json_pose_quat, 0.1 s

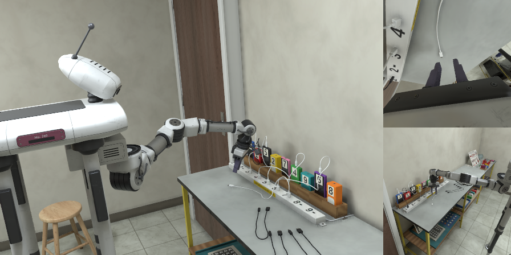R 817 251 111, -23 22 -95, -70 -72 0, 30. Base. Camera 29 -1390 822, 32 91 -26, 93 -35 -10
{"arm": {"position": [0.817, 0.251, 0.111], "rotation": [0.060, -0.915, 0.371, 0.149], "gripper": 0.030}, "base": [0.000, 0.000, 0.000]}

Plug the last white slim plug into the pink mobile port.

{"arm": {"position": [0.811, 0.290, 0.077], "rotation": [0.114, -0.873, 0.414, 0.230]}}
